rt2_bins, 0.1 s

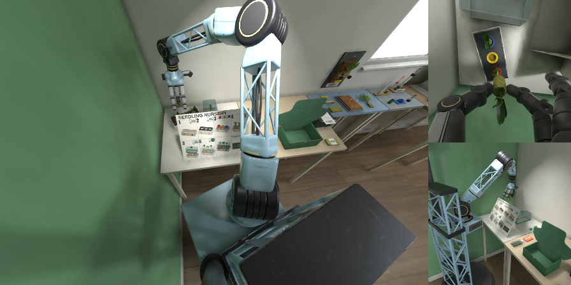R 776 28 255, 0 5 -100, -97 24 1, 22, tips 0 -23 175, 30 95 176, 0 22 177, -30 95 176. Base. Camera 4 171 843, 51 -26 -82, -46 -89 0

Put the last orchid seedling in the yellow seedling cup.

0 132 123 110 128 128 128 243 128 128 128 128 128 128 128 128 128 128 128 128 128 128 128
